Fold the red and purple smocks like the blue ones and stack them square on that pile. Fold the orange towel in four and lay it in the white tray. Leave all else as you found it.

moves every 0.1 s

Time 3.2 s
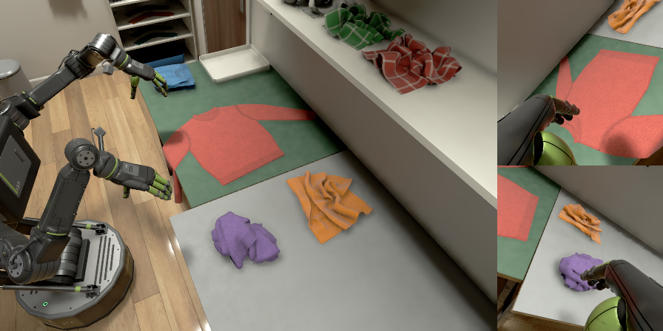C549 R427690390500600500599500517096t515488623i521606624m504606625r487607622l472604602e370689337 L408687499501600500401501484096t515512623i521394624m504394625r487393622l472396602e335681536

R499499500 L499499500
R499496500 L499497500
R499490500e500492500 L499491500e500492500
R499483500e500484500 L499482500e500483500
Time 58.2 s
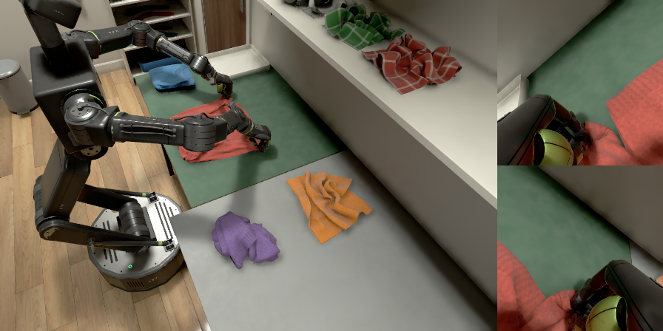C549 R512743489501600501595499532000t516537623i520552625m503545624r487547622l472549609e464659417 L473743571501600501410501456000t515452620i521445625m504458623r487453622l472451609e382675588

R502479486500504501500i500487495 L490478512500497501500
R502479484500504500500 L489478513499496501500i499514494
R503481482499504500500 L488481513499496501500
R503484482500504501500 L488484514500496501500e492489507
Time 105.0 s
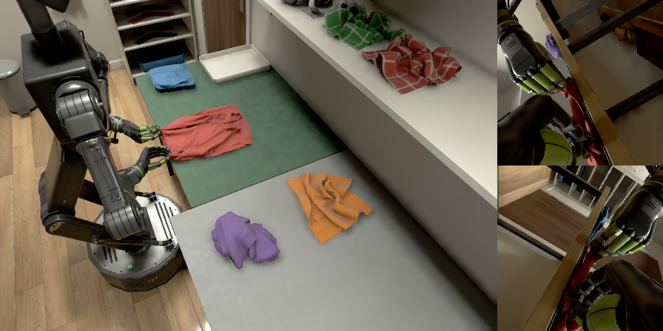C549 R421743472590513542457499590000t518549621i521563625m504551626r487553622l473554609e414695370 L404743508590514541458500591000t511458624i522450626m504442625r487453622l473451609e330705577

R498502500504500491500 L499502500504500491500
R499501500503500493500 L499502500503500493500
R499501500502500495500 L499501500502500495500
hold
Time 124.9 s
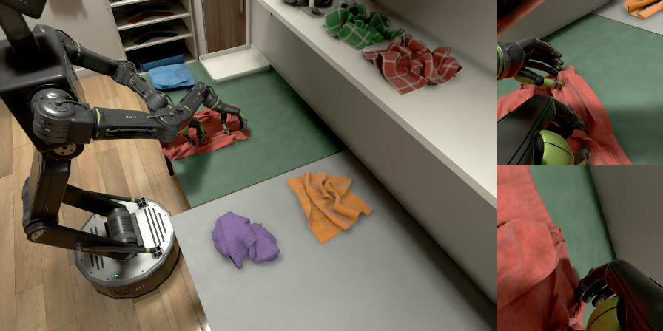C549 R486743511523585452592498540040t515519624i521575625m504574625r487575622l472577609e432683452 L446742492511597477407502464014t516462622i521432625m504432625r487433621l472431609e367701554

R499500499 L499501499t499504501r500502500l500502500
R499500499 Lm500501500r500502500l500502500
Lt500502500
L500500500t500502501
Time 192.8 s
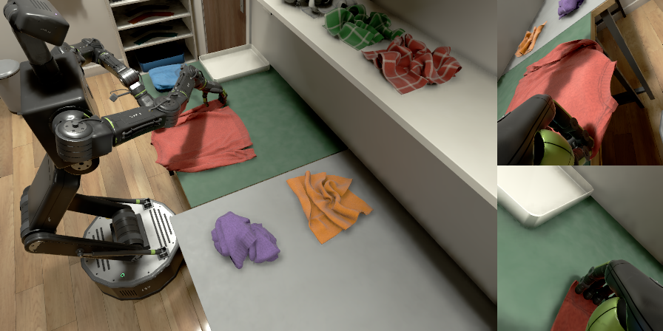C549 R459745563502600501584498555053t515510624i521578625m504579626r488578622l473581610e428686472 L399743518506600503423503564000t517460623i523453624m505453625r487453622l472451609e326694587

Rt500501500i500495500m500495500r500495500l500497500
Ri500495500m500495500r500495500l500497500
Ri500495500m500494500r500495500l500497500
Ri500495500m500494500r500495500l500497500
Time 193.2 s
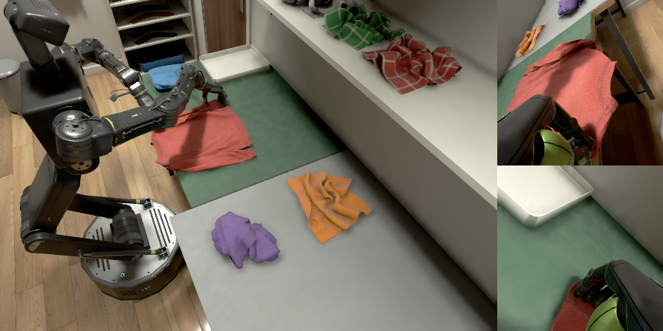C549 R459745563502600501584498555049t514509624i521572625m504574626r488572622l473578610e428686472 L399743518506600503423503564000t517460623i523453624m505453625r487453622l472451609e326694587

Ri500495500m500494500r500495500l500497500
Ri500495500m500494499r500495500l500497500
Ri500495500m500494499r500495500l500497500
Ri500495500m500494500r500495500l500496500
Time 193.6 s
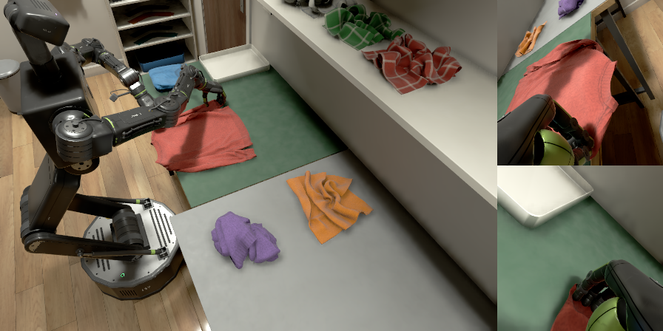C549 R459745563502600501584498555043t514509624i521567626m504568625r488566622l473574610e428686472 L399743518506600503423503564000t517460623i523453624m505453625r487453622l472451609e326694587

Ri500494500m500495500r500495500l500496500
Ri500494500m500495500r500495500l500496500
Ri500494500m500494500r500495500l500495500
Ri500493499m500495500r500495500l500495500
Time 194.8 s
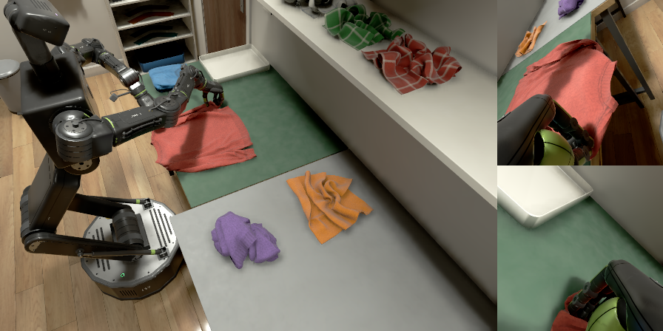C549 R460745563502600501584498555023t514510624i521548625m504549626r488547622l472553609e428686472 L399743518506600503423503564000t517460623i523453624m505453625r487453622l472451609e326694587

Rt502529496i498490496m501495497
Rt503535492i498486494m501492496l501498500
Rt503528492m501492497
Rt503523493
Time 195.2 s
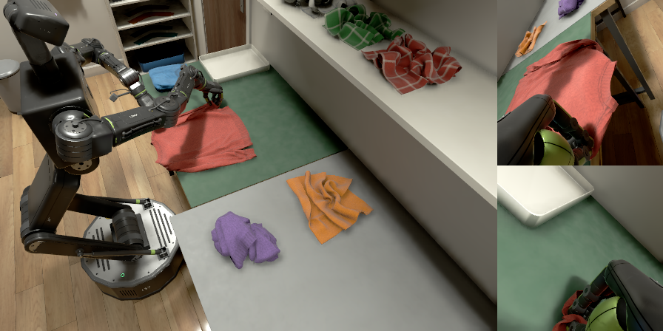C549 R459746563501600501584498555000t515528623i521542623m505542622r488547622l472549609e428686472 L399743518506600503423503564000t517460623i523453624m505453625r487453622l472451609e326694587

Rt503523493
Rt503523493
Rm500498499
Rt503523492
hold
R501499499 L500499499
R501494498 L501497498500502501500
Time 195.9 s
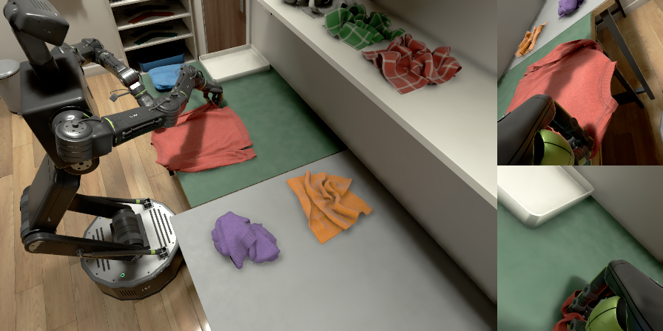C549 R459745563501600501584498555000t515531623i521544623m505542623r488547622l473549609e428686472 L399743518506600503424503565000t517460623i523453624m505453625r487453622l472451609e326694587

R500487498500500500500 L501493497499503502500
R498478497 L502490496499505503500
R497472496499500501500 L502489494499506504500
R498470495 L503489494498506503500
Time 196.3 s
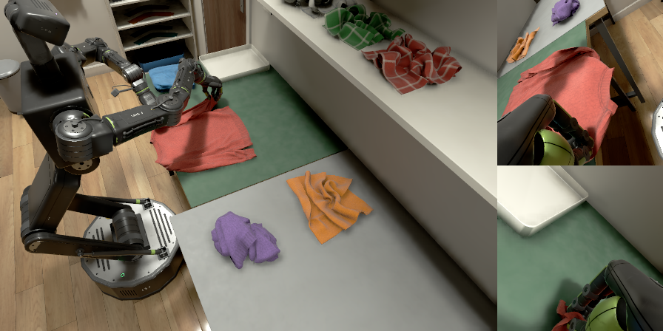C549 R459736562501600500584499555000t515531623i522544623m505542623r488547622l473549609e431683471 L400739517501600501429500570000t517460623i523453624m505453625r487453622l472451609e330694587

R498471494 L503489494498505503500
R498472493e510485494 L502491494499503503500
R498473492e510482495 L502493494500502502500
R499473490500501501500e511478493 L502493494500502501500
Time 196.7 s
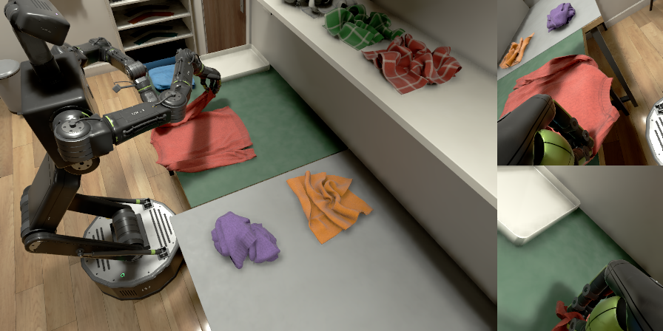C549 R458724559500600500584500555000t515531623i522544624m505542623r488547622l473549609e436677468 L401736515498600499432499574000t517460623i523454624m505453625r487453622l472451609e335694587

R500472488 L502493493499502501500
R502471485 L502493493499501502500
R502471483500501500500e512482488 L503494494
R503471480e514475485 L503495494500501501500
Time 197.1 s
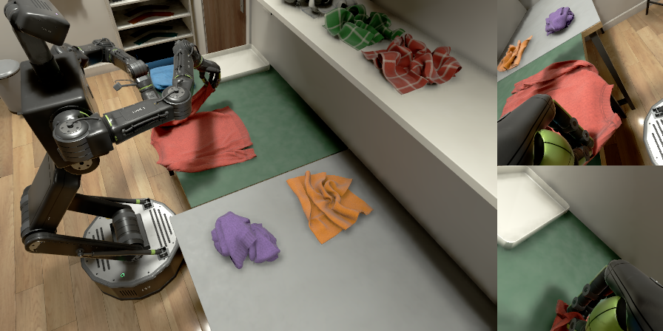C549 R459712553500600500585499553000t515531623i522544624m505542623r488547622l473549609e442668463 L403733512495600498433498575000t517460623i523454624m505453625r487453622l472451609e339695586

R504473479500501500500 L502495494
R504476478 L501495493499500501500
R504477477500501500500 L502495493499500501500
R505481476500502500500 L503497494
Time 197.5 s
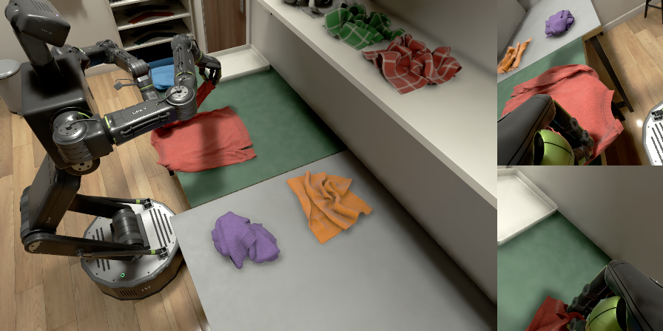C549 R461702543501600501586499552000t515531623i522544624m505542623r488547622l473549609e448661454 L404732510494600497434498575000t517460623i523454624m505453625r487453622l472451609e342696586

R505485476 L502497494
R504491476499502501500 L502498493
R503495476 L502499493500501500500
R503497476500502500500 L502500493
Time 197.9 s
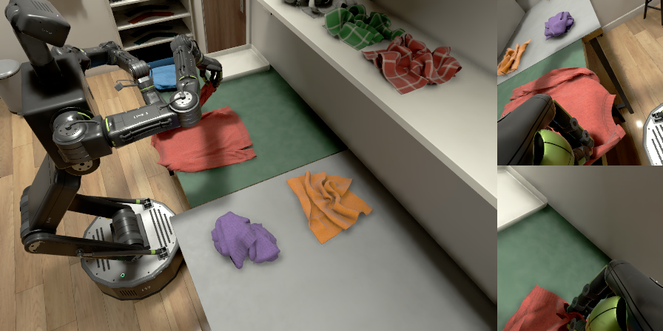C549 R463699533500600500587500550000t515531623i522544624m505543623r488547622l473549609e452660445 L405731507494600497435498576000t517460623i523453624m505453625r487453622l472451609e346697585

R504499474500502500500 L502501493501499500500
R504500472500502500500e508497478 L502502492501498499500
R503500471500503500500e508499475 L502502492
R503500470500503500500e507502475 L502503492501498499500
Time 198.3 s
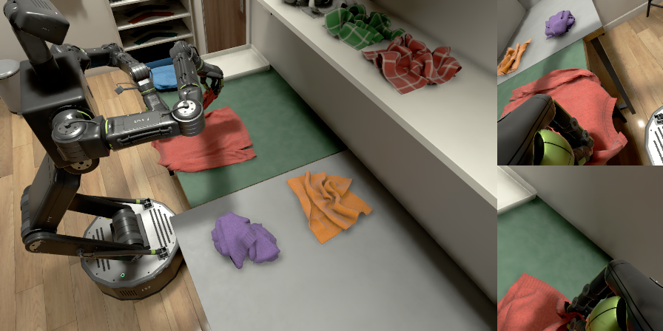C549 R465699521501600501589499546000t515531623i522544624m505543623r488547622l473549609e456660435 L406732505495600498433498574000t517460623i523453624m505453625r487453622l472451609e348698583

R504501470499503501500e506503474 L503505492501497498500
R504501469499503501500e505502473 L502505492501498498500
R504500469500503500500e504500473 L502504493501498498500
R504501470500503500500 L502504493501497498500
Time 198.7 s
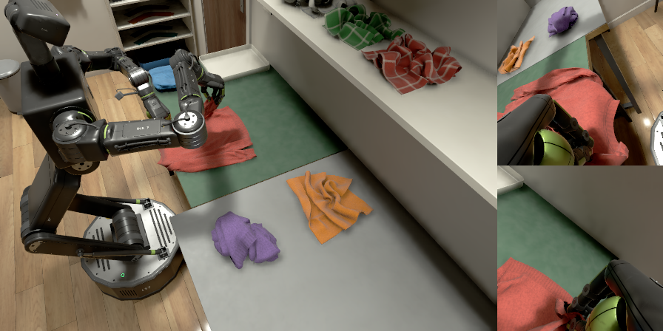C549 R467700508500600500591500542000t515531623i522544624m505543623r488547622l473549609e458661423 L408735502498600499430499571000t517460623i523453624m505453625r487453622l472451609e350702581

R503501471500503500500 L501505494501497498500
R503502472500503500500 L501505495501497498500
R504502473499503500500 L501504496501497499500
R504503474499503500500 L500504496501498499500
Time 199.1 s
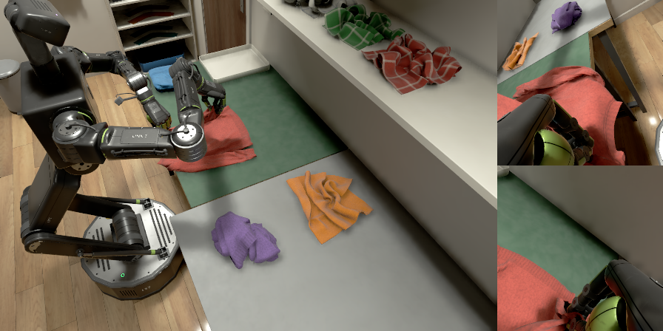C549 R468701496500600500593500538000t515531623i522544624m505543623r488547622l473549609e458662412 L408737500500600500427500568000t517460623i523453624m505453625r487453622l472451609e351705579

R503506476500503500500 L500503497501498498500
R503509477500503500500 L500503498501498498500
R503512477500503500500 L499503498501497499500
R503515477499503500500 L499503498501497499500
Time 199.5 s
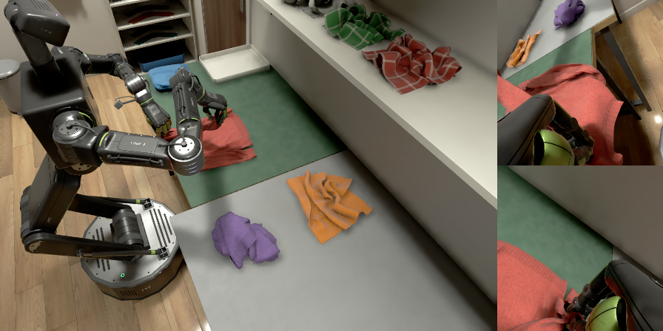C549 R470706486501600500594499533000t515531623i522544624m505543623r488547622l473549609e457665402 L409739499502600501424501565000t517460623i523453624m505453625r487453622l472451609e351707578

R503518478499503500500 L499503498501497498500
R502520479500503500500 L499503498501497498500
R502521480500503500500 L499503498501498498500
R502520482500503500500 L499503498500498498500
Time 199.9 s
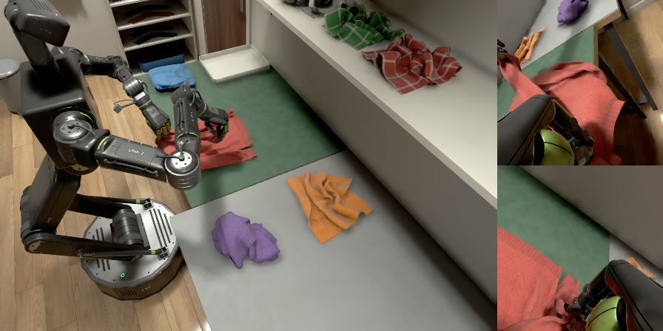C549 R472715477500600500596500529000t515531623i522544624m505543623r488547622l473549609e455670393 L409741498505600502422502562000t517460623i523453624m505453625r487453622l472451609e350709577

R501518485500503500500 L499502499500498498500
R501513489 L499501500501498499500
R501508493500501500500 L499501500
R500504496500501500500
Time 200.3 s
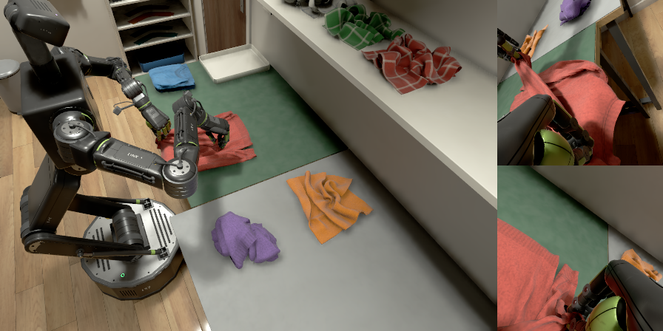C549 R472721472500600500597500526000t515531623i522544624m505543623r488547622l473549609e454673389 L409741498506600503420503560000t517460623i523453624m505453625r487453622l472451609e349710576

hold
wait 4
R500498500
hold
hold
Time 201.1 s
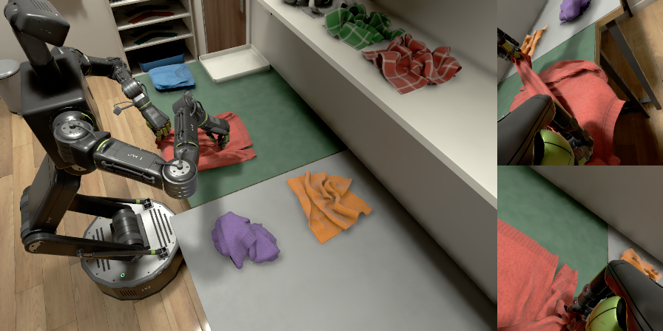C549 R473721472500600500597500526000t515531623i522544624m505543623r488547622l473549609e454673389 L409741498506600503420503561000t517460623i523453624m505453625r487453622l472451609e349710576

hold
R499499500
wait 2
R500496505500499500500
R501493512500498500500
R501490518500497500500
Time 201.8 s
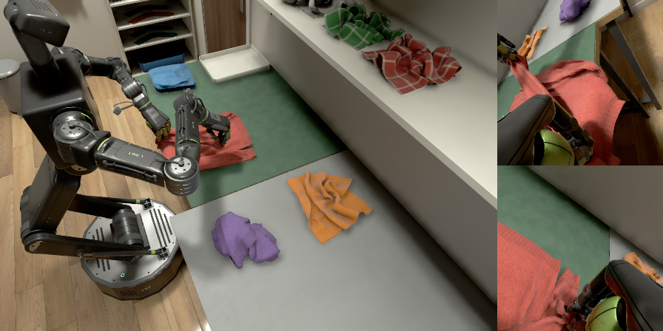C549 R473719476500600500596500528000t515531623i522544624m505543623r488547622l473549609e454673391 L409741498506600503420503561000t517460623i523453624m505453625r487453622l472451609e349710576

R501489522500497500500
R502490524500497500500
R502492523500497500500
R501493523500496500500
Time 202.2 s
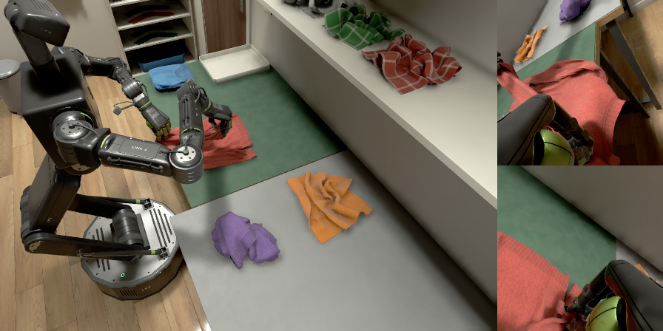C549 R474716486500600500595500533000t515531623i522544624m505543623r488547622l473549609e457671400 L409742498506600503420503560000t517460623i523453624m505453625r487453622l472451609e349710576

R501495523
R501497522501497499500
R501498522501497499500
R501499522500497500500e501498521
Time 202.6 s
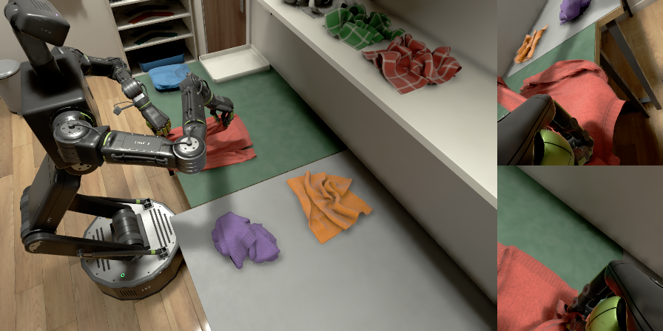C549 R475715497500600500593500537000t515531623i522544624m505543623r488547622l473549609e458671409 L409741498506600503420503561000t517460623i523453624m505453625r487453622l472451609e349710576

R501500522500498500500e501497521
R501503521500498499500
R500507521500498500500
R500508521501498500500
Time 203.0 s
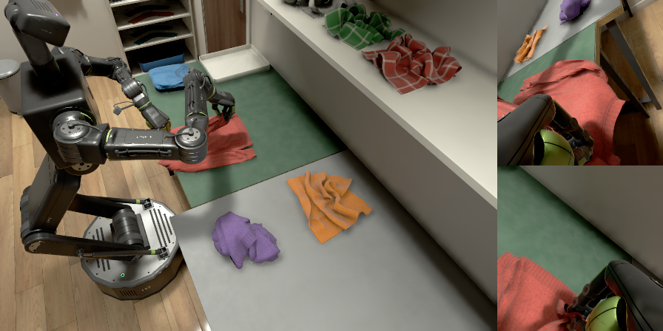C549 R476717507500600500592500540000t515531623i522544624m505543623r488547622l473549609e458671418 L409741498506600503420503560000t517460623i523453624m505453625r487453622l472451609e349711576

R500512521
R500515521500498499500
R500515519
R500515518501499500500
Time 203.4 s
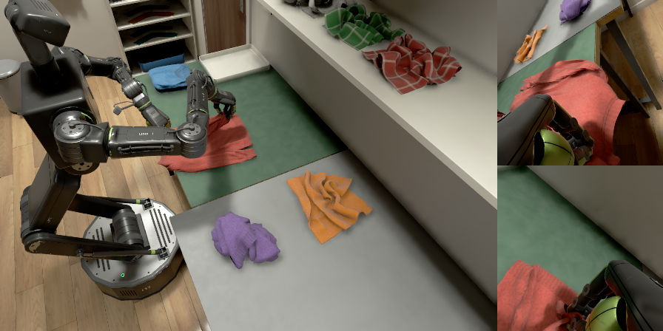C549 R476724516500600500591500542000t515531623i522544624m505543623r488547622l473549609e457675427 L409741498506600503420503560000t517460623i523453624m505453625r487453622l472451609e349711576

R500516516
R499516514
R499516513e495507515
R499518513e495505515
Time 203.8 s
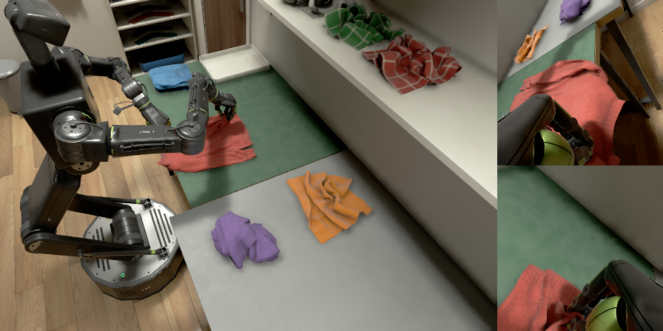C549 R476732523500600500591500542000t515531623i522544624m505543623r488547622l473549609e455679434 L409741498506600503420503561000t517460623i523453624m505453625r487453622l472451609e349710576

R499519512e494509514
R499519509e494511511
R499516507
R499512505
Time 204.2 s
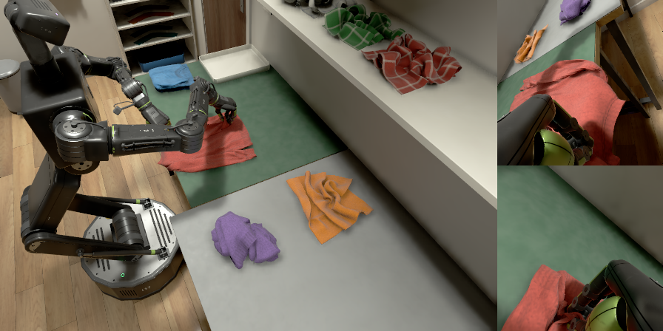C549 R476740527500600500591500542000t515531623i522544624m505543623r488547622l473549609e452683439 L409742499506600503420503561000t517460623i523453624m505453625r487453622l472451609e349710576

R499508502
R499504500
hold
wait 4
R500499498
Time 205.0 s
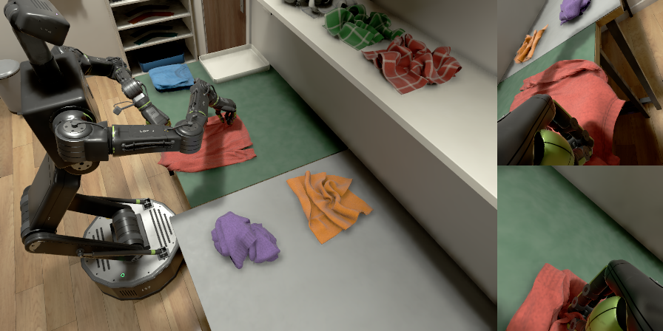C549 R476742528500600500591500542000t515531623i522544624m505543623r488547622l473549609e451684440 L409741499506600503420503561000t517460623i523453624m505453625r487453622l472451609e349710576

hold
hold
hold
R499501499500500499500 L499501499
R499504499 L499502499
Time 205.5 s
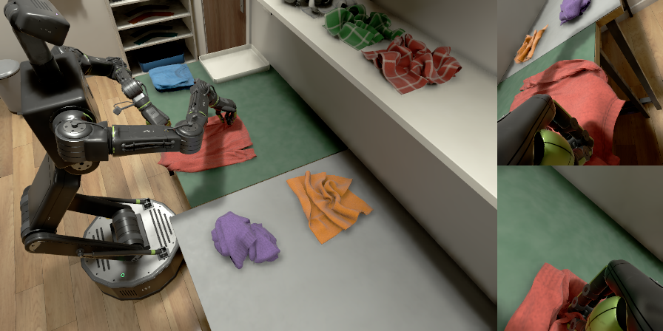C549 R476742527501600500591499542000t515531623i522544624m505543623r488547622l473549609e451684439 L409742498506600503420503561000t517460623i523453624m505453625r487453622l472451609e349710576

R499506499 L500503499
R499505499501500499500 L500502499
L499501499
R500501499 L499500499
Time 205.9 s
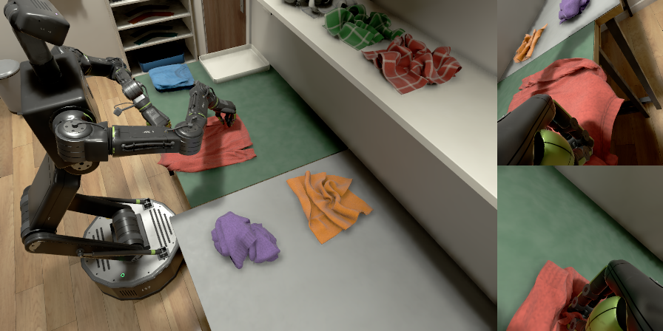C549 R476744527502600501591498542000t515531623i522544624m505543623r488547622l473549609e451686439 L409743499506600503420503560000t517460623i523453624m505453625r487453622l472451609e348711576

hold
hold
R500500499i498490495m500498498r500501500 Li496512494
R501500499t502512497i499501500m499508502r499510502l497509502 Lt500488495i497506497m499500498r500494501l499495501
R502500500t501492501i501524504m498526504r498525503l498520503 Lt499504500i499492501m499487501r500489501l499488501
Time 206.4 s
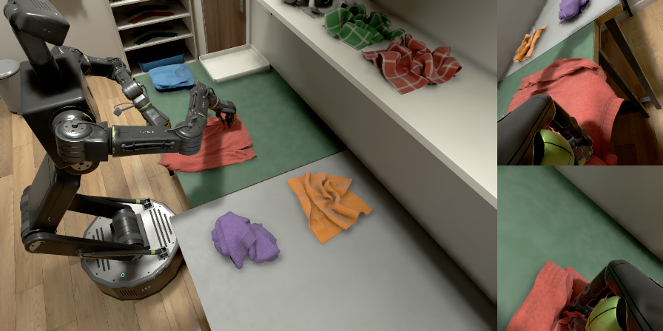C549 R476744527502600501591498542000t514532623i520546624m505544623r487549622l472551610e451686439 L409743499506600503420503560000t516460623i521452625m505452625r487452622l472450609e348711576

R502500500t501478502i501539503m499535503r500531500l499531501 L500499498t499514502i501480502m499480501r500481501l500478500
R502499500t500474501i500536500m500533500r500528498l502528498 Lt499518502i500481501m500483500r501487499l501484499
R501499500t500476500i499526497m501523498r501516497 Lt499513502i499486500m500488500r501492499l501492499
R501500500t500483499i500508498m500514498r501508499l502509498 Lt500505500i499495499m500495500r500494499l501497499
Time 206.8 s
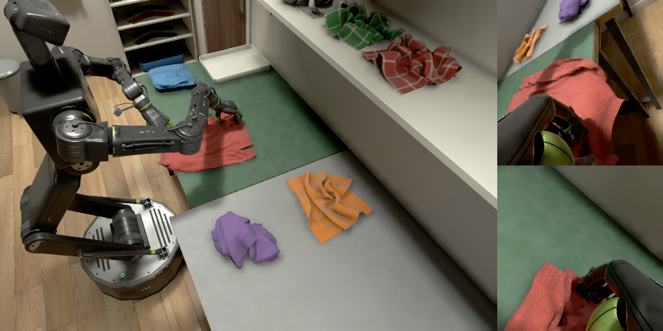C549 R477744528502600501591498542059t515510624i521585626m504583626r487583622l472584610e451686440 L409743498506600503420503560027t515475624i522432626m504433625r488435622l472430609e348711575

R501499500t500489499i500501500m500503500 Lt500501500
R501499500i500497500m500498500
R501499500t501498499i500498500 L500499498
R501499500t501501500
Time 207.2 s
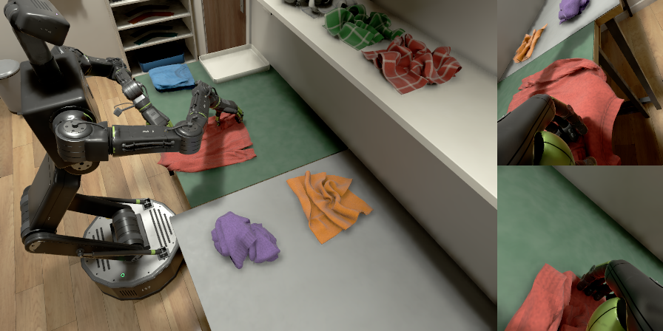C549 R478744528502600501591498542070t515500623i521586625m504586625r488586622l473588609e451686440 L409743498506600503420503560030t515476624i521431626m504431625r488431621l473429609e349711575

R502499500t501503500
R502499500t501504500
R502499500t500505500
Rt500505500
